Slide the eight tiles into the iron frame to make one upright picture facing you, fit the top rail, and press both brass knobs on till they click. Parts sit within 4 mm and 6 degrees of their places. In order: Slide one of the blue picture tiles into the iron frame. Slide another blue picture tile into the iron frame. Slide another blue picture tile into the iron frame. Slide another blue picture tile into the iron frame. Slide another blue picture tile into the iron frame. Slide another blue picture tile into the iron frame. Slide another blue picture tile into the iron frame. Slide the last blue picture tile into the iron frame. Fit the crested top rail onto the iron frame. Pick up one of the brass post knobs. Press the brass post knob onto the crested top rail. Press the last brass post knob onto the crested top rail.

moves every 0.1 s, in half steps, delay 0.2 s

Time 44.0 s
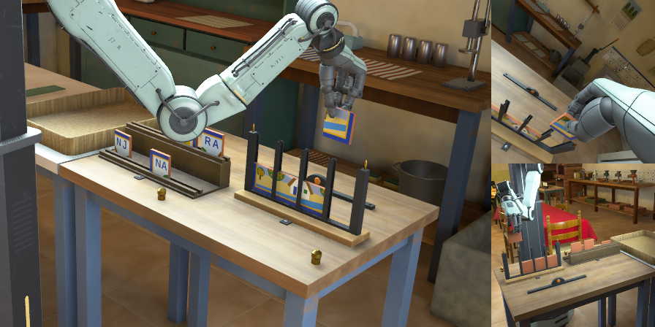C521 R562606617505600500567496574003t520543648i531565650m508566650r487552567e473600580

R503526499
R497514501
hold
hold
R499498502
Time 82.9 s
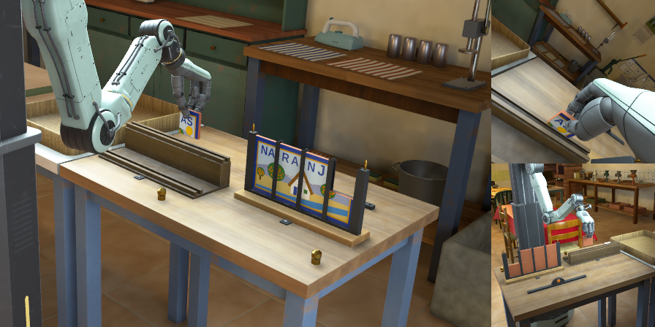C521 R470631695507600500567495574003t520544648i531566650m508567650r486549573e421619601

R566438445
R570446442r500501497
R573454439
R575460438
R575464438r500501499
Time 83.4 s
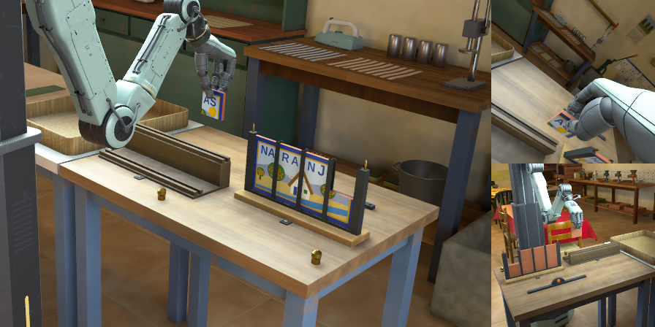C521 R487613681506600500567495574003t520544648i531566650m508567650r486550569e430616604

R576468436
R577472434
R579474435
R579478435
R579480435
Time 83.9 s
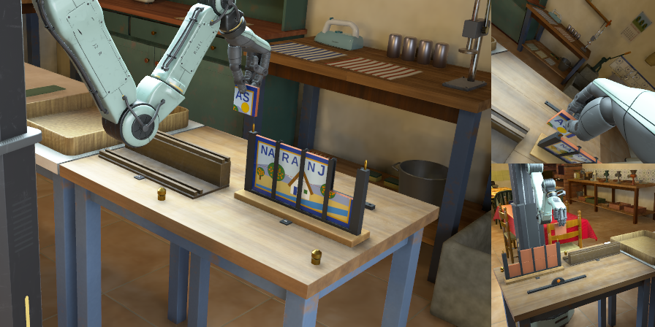C521 R509604663506600500567496574003t520544648i531566650m508567650r486551568e443613601

R579484435
R577486434
R579490433
R579494433
R579496433
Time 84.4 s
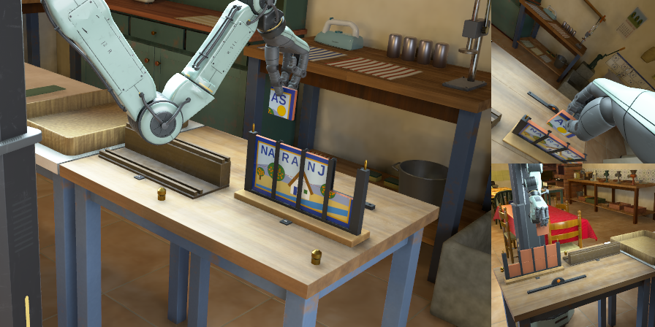C521 R533600642506600500567496574003t520544648i531566650m508567650r486551567e460607593

R579500433
R579508433
R576514436
R571522438
R564530446
